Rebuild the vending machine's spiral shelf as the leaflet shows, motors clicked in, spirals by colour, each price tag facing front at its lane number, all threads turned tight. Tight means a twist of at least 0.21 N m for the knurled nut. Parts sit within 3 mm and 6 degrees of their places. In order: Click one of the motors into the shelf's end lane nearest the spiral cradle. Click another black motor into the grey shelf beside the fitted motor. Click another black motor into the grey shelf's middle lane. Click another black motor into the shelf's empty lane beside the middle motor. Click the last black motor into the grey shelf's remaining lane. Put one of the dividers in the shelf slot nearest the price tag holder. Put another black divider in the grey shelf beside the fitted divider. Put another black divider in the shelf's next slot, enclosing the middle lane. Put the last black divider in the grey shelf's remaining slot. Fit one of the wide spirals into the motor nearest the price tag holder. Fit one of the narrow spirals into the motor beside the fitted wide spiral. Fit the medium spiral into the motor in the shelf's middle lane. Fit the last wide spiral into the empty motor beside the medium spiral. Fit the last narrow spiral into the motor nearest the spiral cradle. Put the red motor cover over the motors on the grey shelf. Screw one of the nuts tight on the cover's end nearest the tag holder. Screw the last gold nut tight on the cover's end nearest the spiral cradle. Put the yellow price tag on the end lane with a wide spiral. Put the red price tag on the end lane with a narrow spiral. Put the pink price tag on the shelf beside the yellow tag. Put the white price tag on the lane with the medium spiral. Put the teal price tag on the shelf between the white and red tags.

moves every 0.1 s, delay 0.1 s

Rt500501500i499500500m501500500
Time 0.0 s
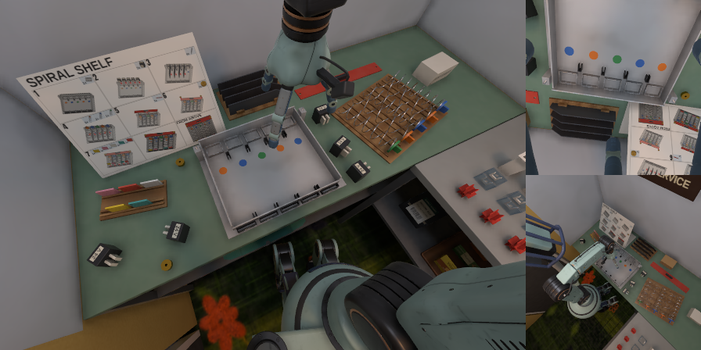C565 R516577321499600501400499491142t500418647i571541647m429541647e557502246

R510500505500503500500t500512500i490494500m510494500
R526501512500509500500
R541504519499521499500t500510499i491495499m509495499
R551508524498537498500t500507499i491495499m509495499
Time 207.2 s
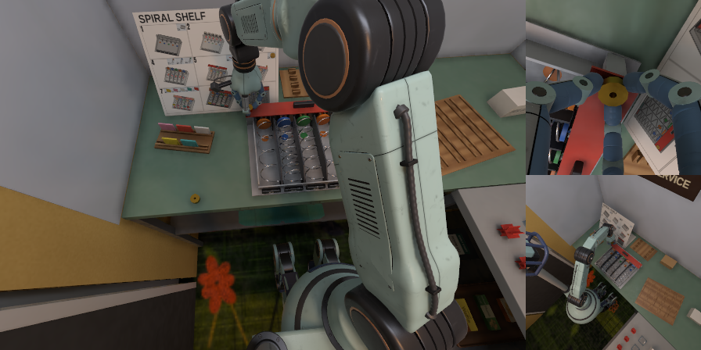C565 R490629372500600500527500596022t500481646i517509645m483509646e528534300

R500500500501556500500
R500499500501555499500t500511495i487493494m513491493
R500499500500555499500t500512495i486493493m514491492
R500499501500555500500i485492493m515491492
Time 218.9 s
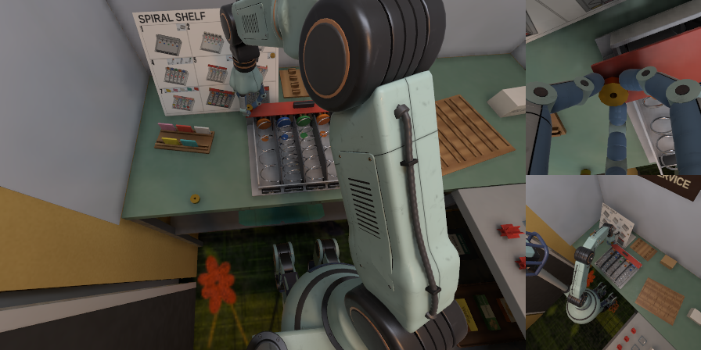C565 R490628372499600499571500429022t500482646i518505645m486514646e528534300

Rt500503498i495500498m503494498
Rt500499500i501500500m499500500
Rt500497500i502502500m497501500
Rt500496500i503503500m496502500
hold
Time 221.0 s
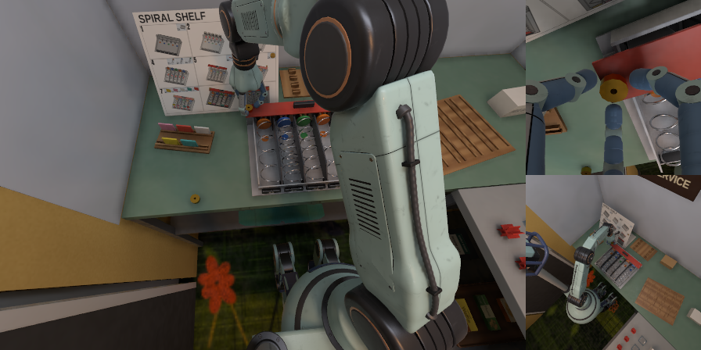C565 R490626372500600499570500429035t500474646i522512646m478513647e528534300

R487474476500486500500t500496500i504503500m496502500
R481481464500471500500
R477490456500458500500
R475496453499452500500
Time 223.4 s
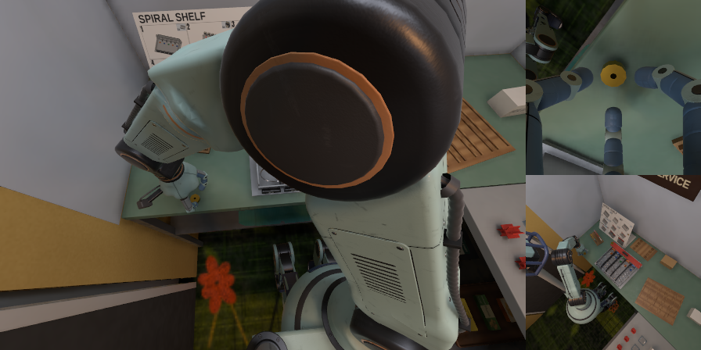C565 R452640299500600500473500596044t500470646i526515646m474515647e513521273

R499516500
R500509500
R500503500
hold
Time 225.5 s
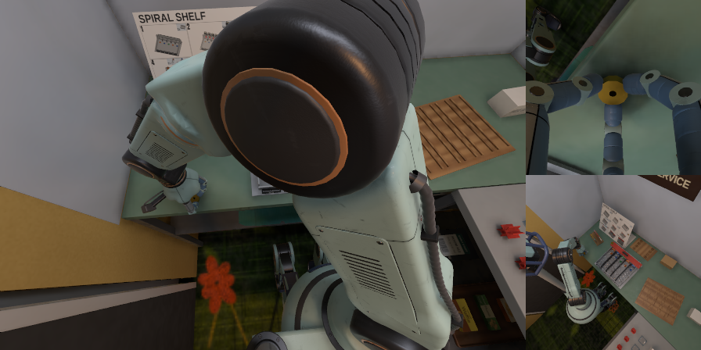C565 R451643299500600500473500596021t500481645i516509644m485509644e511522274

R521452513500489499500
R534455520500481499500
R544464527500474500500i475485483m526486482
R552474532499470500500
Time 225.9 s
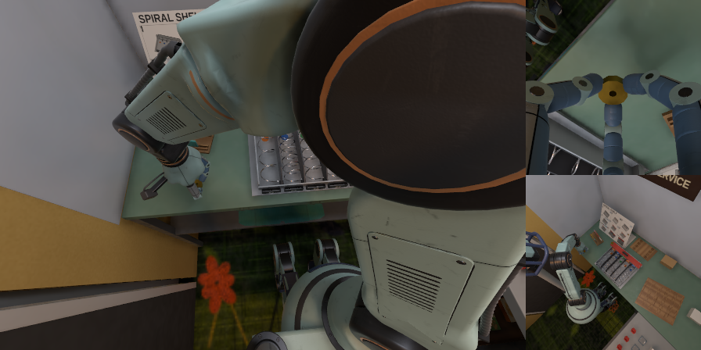C565 R463623306500600501453499588021t500481645i516509644m485509644e528512269

R555482534499469499500
R556488534500469499500
R557493534500468499500
R557497535500468499500
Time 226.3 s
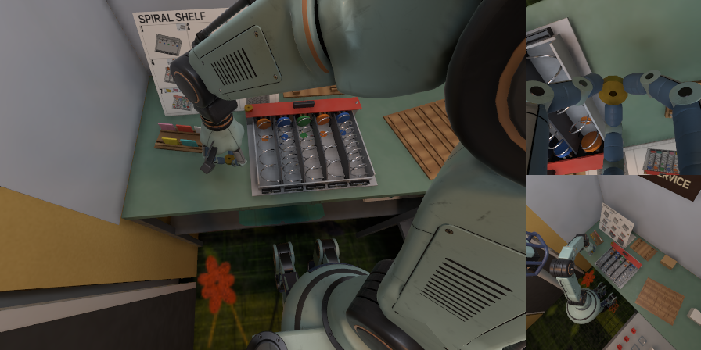C565 R483616318499600500422499562021t500481645i516509644m485509644e539509267

R556499535500469499500
R557500535501468499500
R557500535501468499500
R558500536500468499500
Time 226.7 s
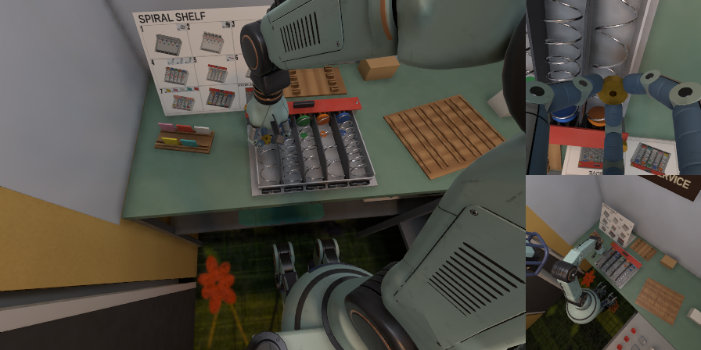C565 R511615335499600500401499514021t500481645i516509644m485509644e546508269

R557501535500469499500
R558501536501468499500
R557501536501469499500
R558501536501468499500
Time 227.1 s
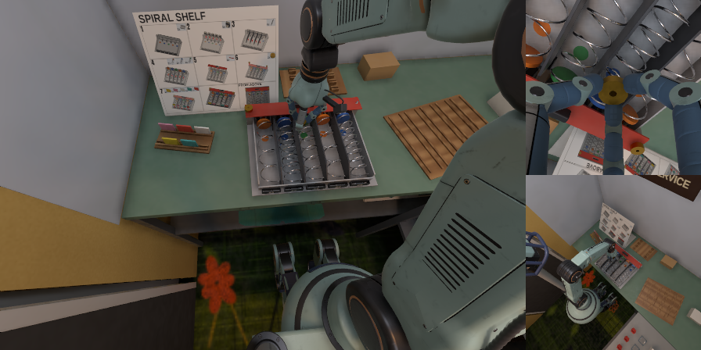C565 R535615351499600500406499467021t500481645i516509644m485509644e550512277

R557501535500468499500
R557501535500469499500
R558502536501470500500
R557505535501475500500
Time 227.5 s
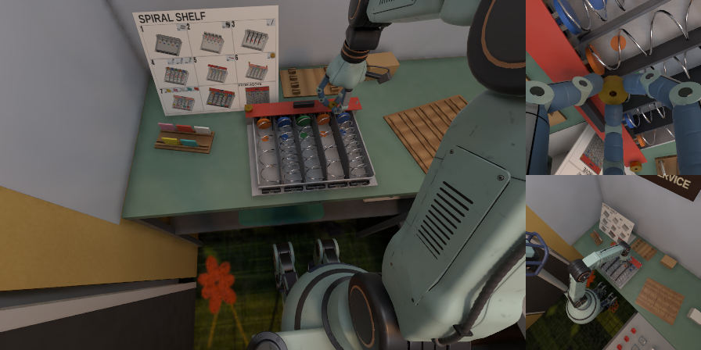C565 R560615366500600500431499428021t500481645i516509644m485509644e557518288

R554508533501480499500
R541515526501488499500
R526521516501495499500
R512515508501498499500
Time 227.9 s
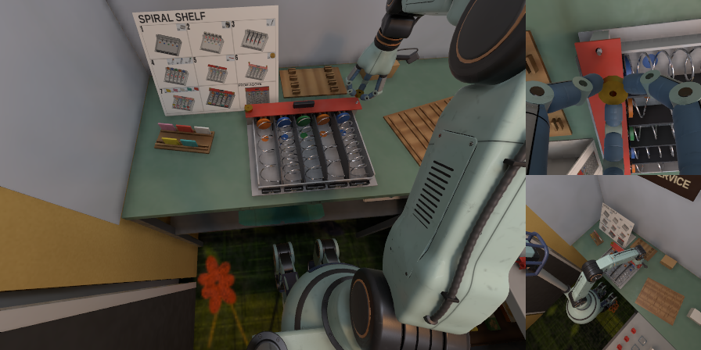C565 R579618377499600500450500414021t500481645i516509644m485509644e563526297

R504505503
hold
hold
R500506501
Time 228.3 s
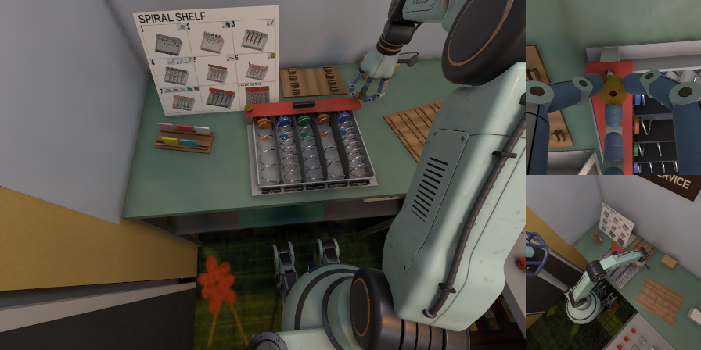C565 R582622379500600501451501413021t500481645i516509644m485509644e565528300

R500511503499499500500
R500511503
R500508502
R500507500
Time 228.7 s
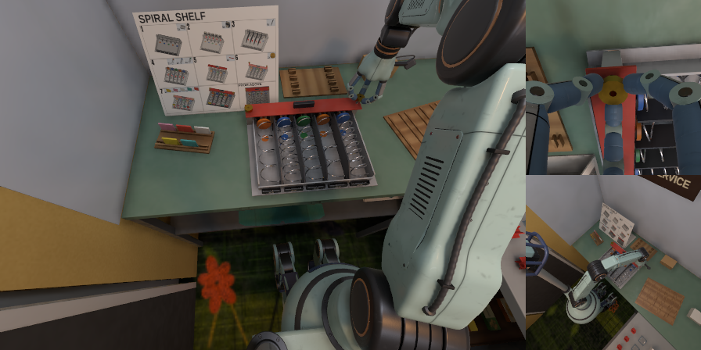C565 R582625380500600500452500412021t500481645i516509644m485509644e565530301

R500506500
R500504500
Rt500521489i475485483
hold
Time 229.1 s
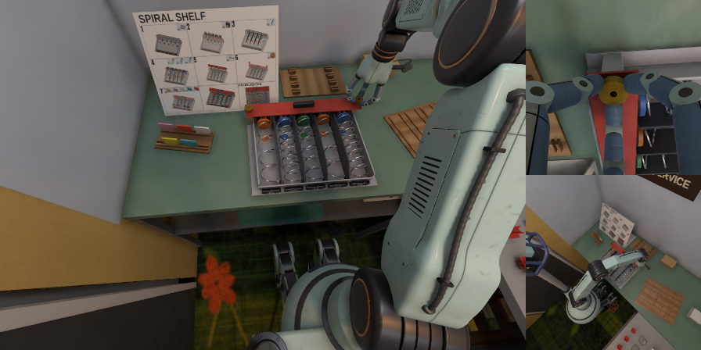C565 R582627380500600500452500412021t500482645i516510644m485509644e565531302

hold
R500501500500523500500
R500501500500546500500
R500501500500555500500
R500501500500555500500
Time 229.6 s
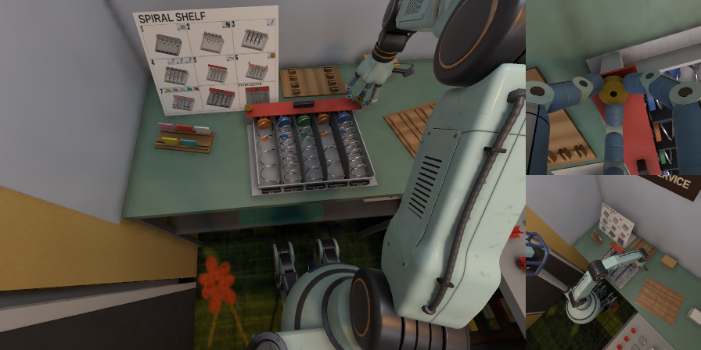C565 R582627380500600500426500432021t500482645i516509644m485510644e565531302

R500502500499555500500
R500502500499556500500
R500501500500556500500
R500501499500556499500
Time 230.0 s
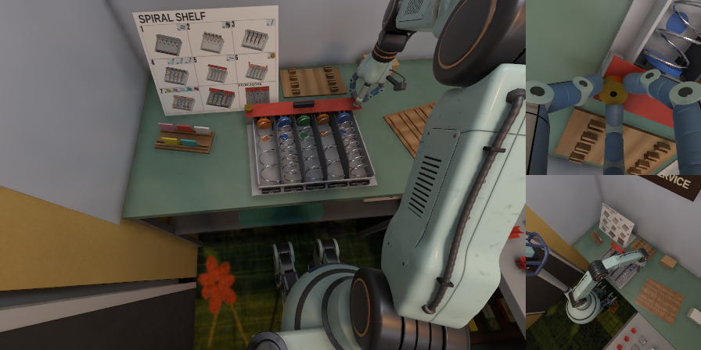C565 R582628380500600500400500508021t500482645i516509644m485510644e565531302

R500501499500556500500
R500501500500556500500
R500501500500556500500
R499502500500555500500
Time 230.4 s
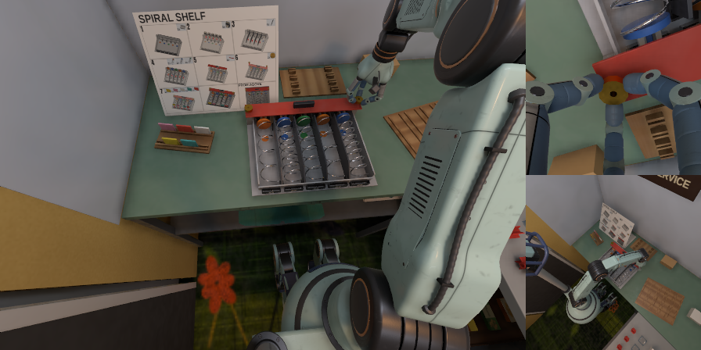C565 R582628380500600500439500579021t500482645i516509644m485510644e565531302

R499502500500556500500
R499501500500555500500
R499501500500555500500
R499501500500555500500t500520489i475486484
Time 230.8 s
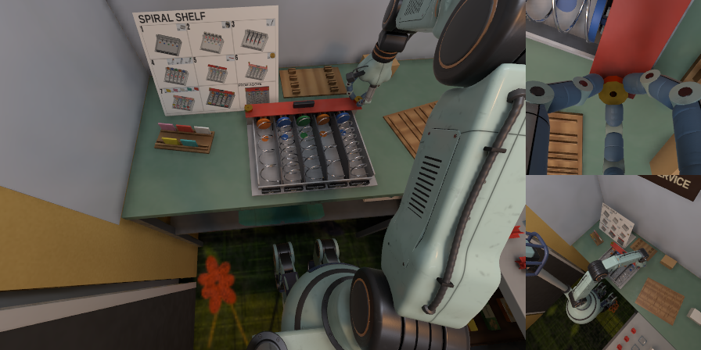C565 R582628380500600500516500599021t500481645i516509644m485510644e565531302

R499501500500556500500
R499502500500555500500
R499501500500555500500
R499501500500556499500
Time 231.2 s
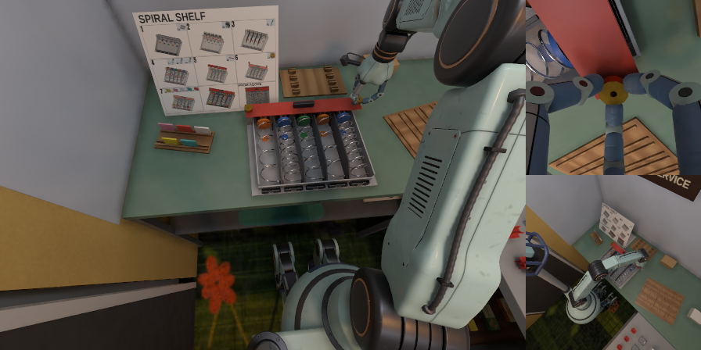C565 R582628380500600500583500555021t500482644i516509644m485510644e565531302

R499502500500555499500
R499501500500555500500
R500501500500555500500
R500502500500556500500
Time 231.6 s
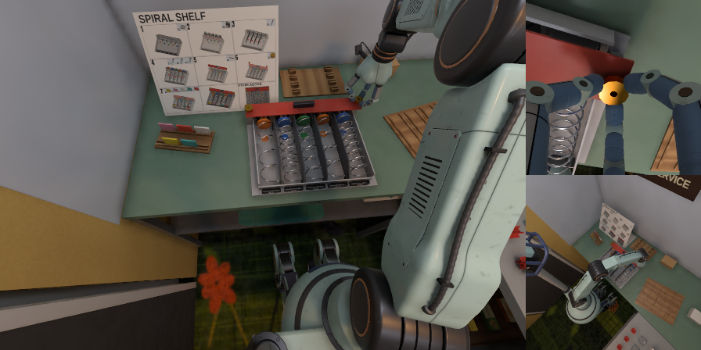C565 R582628380500600500597500476021t500482644i516509645m485510644e565531302

R499502500500555499500
R500501500500555499500
R500501500500555500500i474486483m525484482
R500502500500551500500
